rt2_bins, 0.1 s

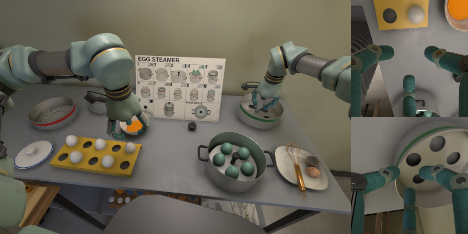R 697 -214 125, 16 -7 -98, 90 -39 17, 30, tips 0 -23 147, 20 12 147, -20 11 147. L 384 237 198, 8 7 -99, 83 55 10, 47, tips 0 31 147, 28 -16 147, -27 -16 147. Base. Head 14 44. Camera 107 21 566, 69 17 -70, 24 -97 0

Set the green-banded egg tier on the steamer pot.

0 128 128 128 128 128 128 202 128 128 128 128 128 128 128 128 128 122 146 131 124 131 136 172 128 128 128 128 128 128 128 128 128 128 128 128 128 128
